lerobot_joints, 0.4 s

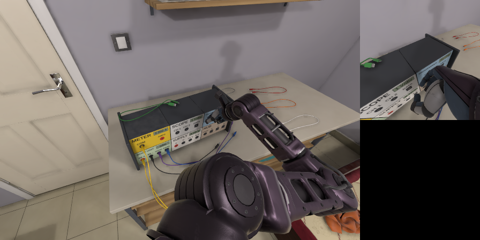R joints -60 26 80 126 65 -71 81, 166 -520 1005, 63 25 -74, -2 -94 -33, 10, tips 15 23 91, 15 56 92, 5 36 62, -8 34 56, -18 34 49. Torso joints 713. Base. Head -65 44. Camera 82 -76 1438, 30 -65 -70, -91 -42 0
{"j1.pos": -60.3, "j2.pos": 26.2, "j3.pos": 80.1, "j4.pos": 126.0, "j5.pos": 64.8, "j6.pos": -70.9, "j7.pos": 81.3, "grip.pos": 13, "thumb_x.pos": 14.5, "thumb_y.pos": 23.3, "thumb_z.pos": 90.7, "index_x.pos": 14.5, "index_y.pos": 56.0, "index_z.pos": 91.6, "middle_x.pos": 4.8, "middle_y.pos": 36.3, "middle_z.pos": 62.4, "ring_x.pos": -8.3, "ring_y.pos": 33.6, "ring_z.pos": 55.6, "little_x.pos": -18.3, "little_y.pos": 33.5, "little_z.pos": 49.4, "t1.pos": 713.4, "forward.pos": 0.0, "left.pos": 0.0, "turn_left.pos": 0.0, "pan.pos": -65.0, "tilt.pos": 44.5}

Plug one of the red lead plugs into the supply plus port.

{"j1.pos": -59.5, "j2.pos": 41.8, "j3.pos": 82.5, "j4.pos": 114.4, "j5.pos": 66.8, "j6.pos": -70.2, "j7.pos": 67.4, "grip.pos": 13, "thumb_x.pos": 14.6, "thumb_y.pos": 23.2, "thumb_z.pos": 90.6, "index_x.pos": 14.5, "index_y.pos": 56.0, "index_z.pos": 91.5, "middle_x.pos": 4.8, "middle_y.pos": 36.4, "middle_z.pos": 62.6, "ring_x.pos": -8.3, "ring_y.pos": 33.5, "ring_z.pos": 55.6, "little_x.pos": -18.1, "little_y.pos": 33.2, "little_z.pos": 49.0, "t1.pos": 714.3, "forward.pos": 0.2, "left.pos": 0.1, "turn_left.pos": 0.0, "pan.pos": -65.0, "tilt.pos": 44.5}
